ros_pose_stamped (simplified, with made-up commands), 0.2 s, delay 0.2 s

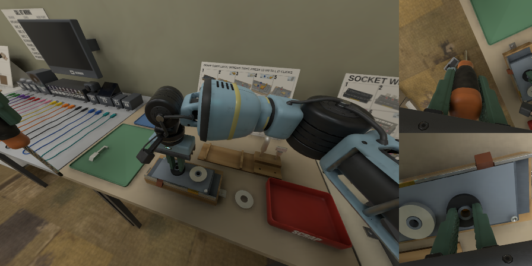R 478 52 69, 0 0 -100, 35 94 0, 19. L 405 299 305, 1 0 -100, 50 -86 1, 29. Base. Camera 224 -5 419, 76 -4 -65, -5 -100 0
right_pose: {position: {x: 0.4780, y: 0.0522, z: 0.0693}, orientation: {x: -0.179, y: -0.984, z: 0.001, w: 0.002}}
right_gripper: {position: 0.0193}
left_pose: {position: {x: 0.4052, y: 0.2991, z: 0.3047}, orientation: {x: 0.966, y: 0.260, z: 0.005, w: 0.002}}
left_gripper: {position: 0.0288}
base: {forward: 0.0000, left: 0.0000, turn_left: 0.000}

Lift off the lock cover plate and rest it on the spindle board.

right_pose: {position: {x: 0.4780, y: 0.0524, z: 0.0756}, orientation: {x: -0.179, y: -0.984, z: 0.000, w: 0.001}}
right_gripper: {position: 0.0004}
left_pose: {position: {x: 0.4049, y: 0.2992, z: 0.3049}, orientation: {x: 0.966, y: 0.260, z: 0.005, w: 0.002}}
left_gripper: {position: 0.0000}
base: {forward: -0.0001, left: 0.0002, turn_left: 0.000}
